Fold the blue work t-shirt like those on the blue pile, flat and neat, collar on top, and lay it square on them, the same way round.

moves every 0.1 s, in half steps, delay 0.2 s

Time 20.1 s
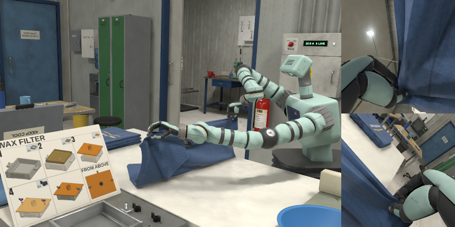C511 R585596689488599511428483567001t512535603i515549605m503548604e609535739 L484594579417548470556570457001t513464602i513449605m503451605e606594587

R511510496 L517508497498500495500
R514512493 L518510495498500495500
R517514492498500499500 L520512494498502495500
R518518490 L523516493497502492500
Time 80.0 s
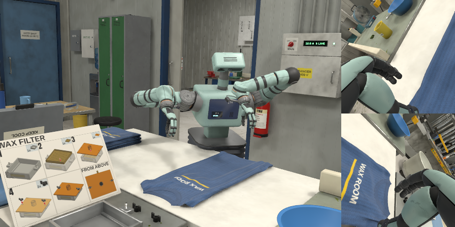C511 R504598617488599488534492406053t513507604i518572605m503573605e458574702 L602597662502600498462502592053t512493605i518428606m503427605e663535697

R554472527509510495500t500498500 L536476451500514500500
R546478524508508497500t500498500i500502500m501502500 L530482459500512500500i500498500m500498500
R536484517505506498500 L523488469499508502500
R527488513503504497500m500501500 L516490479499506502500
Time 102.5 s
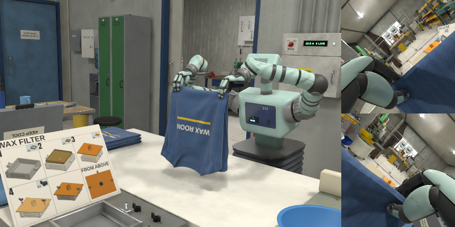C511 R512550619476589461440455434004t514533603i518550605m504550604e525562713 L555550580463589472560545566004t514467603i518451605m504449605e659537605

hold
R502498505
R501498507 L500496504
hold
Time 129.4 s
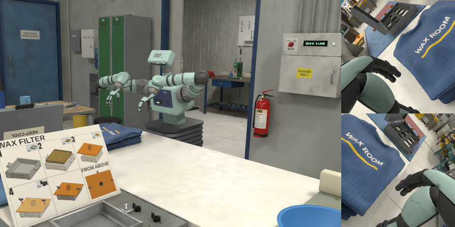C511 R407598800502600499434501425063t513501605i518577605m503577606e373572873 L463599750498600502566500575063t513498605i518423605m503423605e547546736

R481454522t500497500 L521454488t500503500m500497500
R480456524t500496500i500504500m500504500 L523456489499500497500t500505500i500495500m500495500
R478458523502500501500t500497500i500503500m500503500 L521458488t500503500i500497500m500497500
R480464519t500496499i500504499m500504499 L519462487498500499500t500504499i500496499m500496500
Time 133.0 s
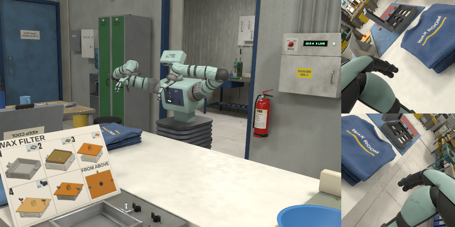C511 R417581833500600500434500425080t512490603i518589604m503590605e394562909 L492581767500600500567500575081t512511603i518411604m503410605e580542764

L497500512506498505500
L491506520514496509500
L483512527523494513500
L475514535532490517500e492506494
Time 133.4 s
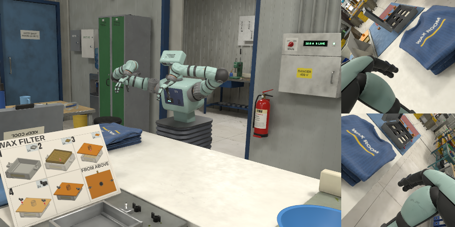C511 R417581832500600500434500425080t512490603i518589604m503590605e394562909 L491581768497600504566499575081t512511603i518411604m503410605e580543764

L471516544542486519500e490508493
L466514555550484521500e489510491
L464510563560478523500e487514490
L461504570573472523500e488518488
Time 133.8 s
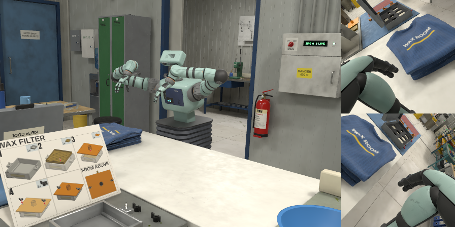C511 R417581832500600501434500425080t512490603i518589604m503590605e394562909 L483586779481592534559483579081t512511603i518411604m503410605e578545762

L459496576587468522500e485520489
L457484575597462518500e487526485
L457472568609456513500e485530484
L458462558618452506500e484528486
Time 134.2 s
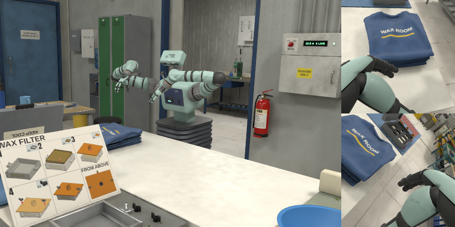C511 R417581832500600500434500425080t512490603i518589604m503590605e394562909 L474585794459560569548449572081t512511603i518411604m503410605e576547760

L458454543628450499500e484530486
L460450521638446493500
L460452495645446487500
L463458474651448483500
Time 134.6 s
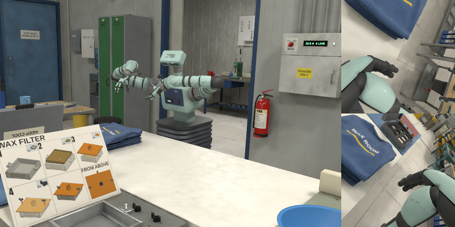C511 R417581832500600500434500425080t512490603i518589604m503590605e394562909 L462573805426481564529404505081t512511603i518411604m503410605e572555756

L461454456659450485500
L460448438662452493500e471544487
L464458420660452497500
L473482410657454498500
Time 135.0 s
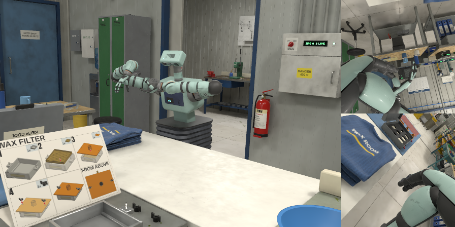C511 R417581832500600500434500425080t512490603i518589604m503590605e394562909 L454563795411455497532440427081t512511603i518411604m503410605e570561754

L485514407653452498500e467546491
L496542412643450500500e471546491
L508560425630450500500e471544496
L518572438619450500500e475544497
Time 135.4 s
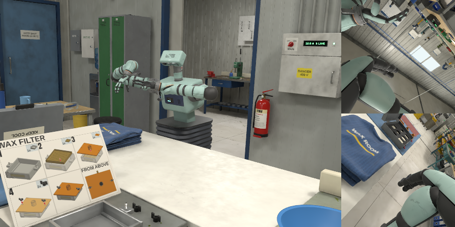C511 R417581832500600500434500425080t512490603i518589604m503590605e394562909 L449564773424503435561535429081t512511603i518411604m503410605e564569752

L526578453605450498500e478542499
L530578468590450495500e476540500
L533570480575454495500
L535564490562458494500
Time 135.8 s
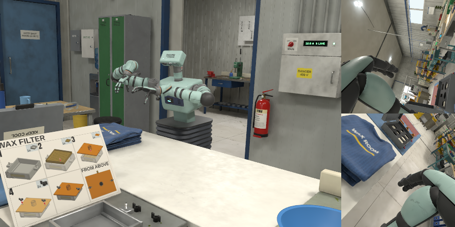C511 R417581832500600500434500425080t512490603i518589604m503590605e394562909 L454583761449561440575566504081t512511603i518411604m503410605e559579751

L533554495552462493500
L531544499541468492500e485528504
L528532502531474495500e489526504
L521524503522480495500e490518502
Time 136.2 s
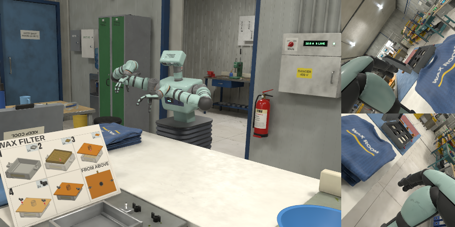C511 R417581832500600500434500425080t512490603i518589604m503590605e394562909 L461597759467586461568550553081t512511603i518411604m503410605e556585752

L514516504515486496500e493512501
L510506502508492497500e495508502
L505500503e497504501
hold
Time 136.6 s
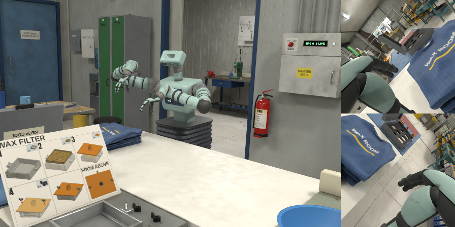C511 R417581832500600500434500425080t512490603i518589604m503590605e394562909 L466603760475593472561538569081t512511603i518411604m503410605e554589752

L502496501500500500500
hold
hold
R503500499497500501500 L501500503499500502500
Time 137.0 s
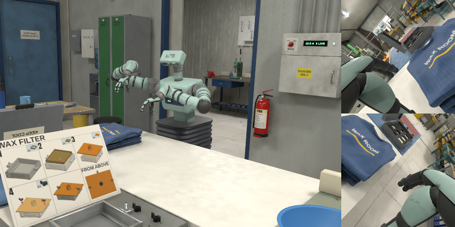C511 R417581832500600500434500425080t512490603i518589604m503590605e394562909 L466603760475593472561537570081t512511603i518411604m503410605e554589752

R504506495497500503500t500501501i500499501m500498500 L500502504t500499501i499502501m500502500
R506514492495500506500 L500506504497500503500
R508518488492500507500t500502501i500497501 L500508504t500498501i500503501m500502500
R509522486490500507500t500504501 L500508504496500505500t500496501
R508526484490500508500t500508502i500497501m500497500 L500510504493500506500t500492502i500504501m500503500
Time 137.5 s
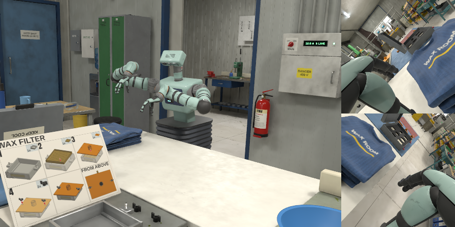C511 R417583831497600498434497425080t512490603i518588605m503589605e394563908 L465604760474592471561539569081t512510603i518412605m503411605e554591752

R507532479489500510500t500503501i500499500m500496500 L499516506493500506500t500497501i500501500m500503500
R509536476488500512500t500504501i500499500m500498500 L499518506493500506500t500496501i500501500
R510540474485500513500t500499499i500503499m500499500 L499520506492500507500t500501500i500496499m500502500
R510544474483500514500t500501499i500501499m500496500e499560473 L498520508491500509500t500498499i500498498m500504500
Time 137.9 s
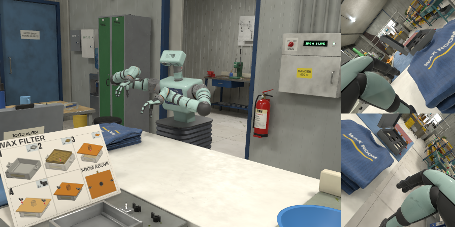C511 R418590826490599489435485426075t512496605i518582606m503585605e393571904 L465608761471590466559545567075t512504605i518419607m503414605e555595753

R510544474482500516500i500502499e502568472 L498522508492500507500t500499499i500498499m500504500
R510544474482500516500t500503500i500501499m500495500 L497522507490500507500t500498499i500501499m500505500
R509544471482500516500i500503498 L496522509490500508500t500501500i500499500m500501500
R508546473483500514500t500503500i500501498m500496500 L498522510491500509500t500494501i500504500m500503500
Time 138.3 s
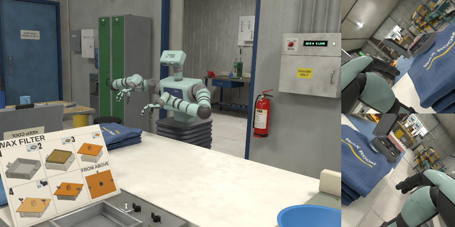C511 R420600819479595477437469429070t512497604i518580607m503582605e393584898 L464613762466585461556552564071t513502605i518418606m503418605e555601755

R505544474483500514500i500502499m500499500 L498522508492500507500t500497500
R505544474482500516500t500507501i500502500m500498500 L498522508492500507500t500497500m500504500
R505542474482500516500t500502500i500501499m500497500 L498524508492500507500t500498499i500503499
R505542474482500516500t500503500i500495499m500496500 L498522508490500508500t500498500i500501500
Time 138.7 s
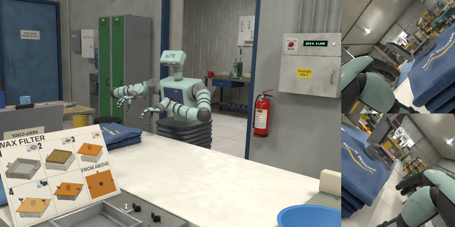C511 R420610813470589466441455433066t513501605i518580606m503578605e395594896 L463618763461581456553559561065t513499605i518421606m503421605e555605756

R502540477484500515500t500499500i500499500m500499500 L499520506490500507500t500501500m500502500e498512504
R501534478485500513500t500506500i500499501m500497500 L497518505492500507500t500497500i500504500m500504500e497508503
R502528481486498511500t500502500i500497500m500497500 L497516505495500506500t500495500m500501500
R503526484489498510500t500502499i500495499m500495500 L499514506495500506500t500500499i500500499m500501500
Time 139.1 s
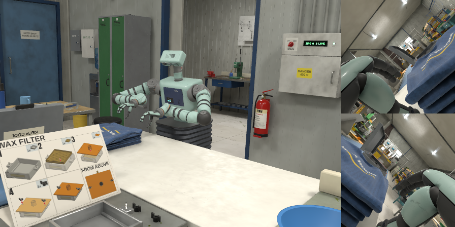C511 R421619807460581456447441440060t513504605i518578606m503575605e398605894 L462623764457575450550566556061t513497605i518423606m503424605e556609758

R501522487490500508500t500502500i500493499 L499512506494500504500t500497500i500503500m500503500
R501518489490500507500t500503500i500503500e504506491 L500510504495500502500t500497500m500502500
R501512494493500506500t500501500i500499500m500498500 L500506504497500503500t500498500i500503500
R500508496496500505500t500502500i500496500 L499502502t500498500i500502500m500501500
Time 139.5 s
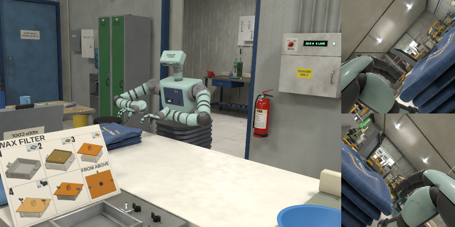C511 R421626803455573449452432445053t513507605i517574605m503571605e400609893 L462627765454571447547570553056t513495604i518426605m503427605e556612759

R501504498i500498500 L501500503499500502500t500491500i500506500m500504500
Ri500496500 L501498503t500499500i500501500m500501500
Rt500503500i500499500m500498500 Lt500493500i500505500m500503500
Rt501509499i500494499m500496499 Lt500502500i500499500m500501500
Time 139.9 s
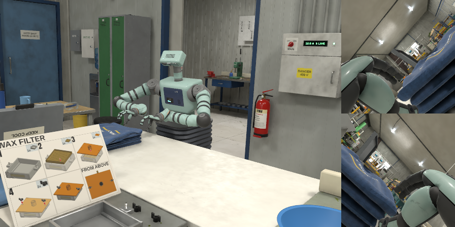C511 R421628801452569446454428448048t513509605i517572606m503569605e401610892 L461628765453569446546572552048t513490605i517431605m503429605e556613760

Rt500499500i500498500m500500499
Rt500497500m500501500
hold
hold
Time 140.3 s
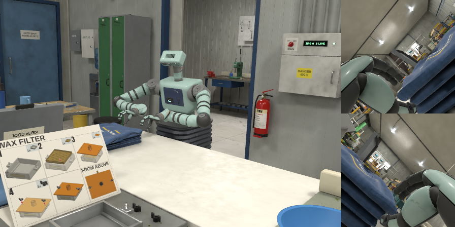C511 R421628801452569446454428448042t513513604i517568605m503567605e401610892 L461628765452569446546572552045t513489605i517432605m504431605e555613760

L500498500
hold
L502496501
hold
hold
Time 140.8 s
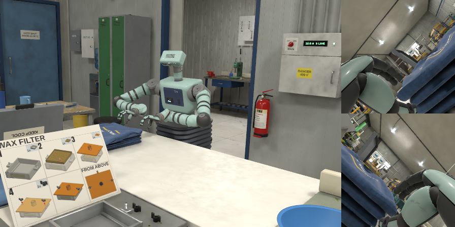C511 R421628801452569446454428448046t513510605i517569606m503568605e401610892 L461628765453569446546572552046t513490605i517431605m504431605e555613760

R500498500 L500498500
R498498499497500501500 L499498497497500501500
R496496498497500503500 L498496495
R496496500 L499496493498500504500
R494496499497500503500 L497496492497500503500
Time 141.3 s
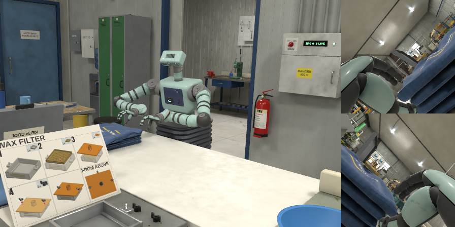C511 R420628801452569445455427448046t513510605i517569606m503568605e401610892 L461628764452569445545573552046t513490605i517431605m504431605e556613760

R493496497497500503500 L497496492497500503500
R491496496497500503500 L496496489496502505500
R491498496494500504500 L495496487496500505500
R490498493494500504500 L493496486496500505500
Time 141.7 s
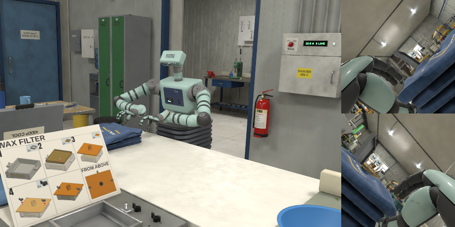C511 R418628800451566444456425450046t513510605i517569606m503568605e400609892 L460628762450566444543575549046t513490605i517431605m504431605e556612759

R490498493496500505500 L492496488494500504500e495488496
R490496493496500505500 L492498488494500504500
R490496493496500505500 L492498488496500505500
R491498491494500504500 L492498488496500505500
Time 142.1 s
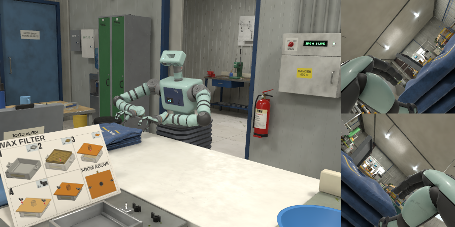C511 R416628798449563441459422453046t513510605i517569606m503568605e400609892 L458628759448562441541578547046t513490605i517431605m504431605e556611759

R489498491494500504500 L491496487497500503500
R489496491e498490490 L491496487497500501500
R490496489499500502500 L490498489
R490496489 L490498489499500502500
